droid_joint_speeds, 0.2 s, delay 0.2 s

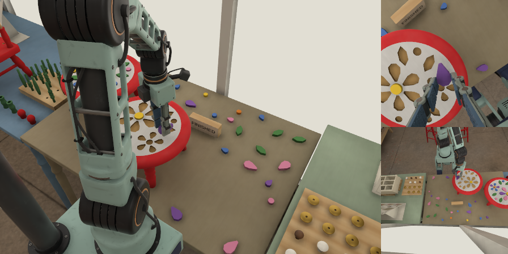R joints -20 7 5 128 -2 46 47, 348 143 230, 0 -2 -100, -35 -94 1, 30. Torso joints 323. Base. Camera -148 -296 917, 57 38 -73, 55 -83 -1

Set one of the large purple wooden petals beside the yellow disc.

[-0.44, 0.35, 0.11, -0.38, -0.11, 0.04, 0.97, 1.00, 0.000, 0.000, 0.000, 0.00]
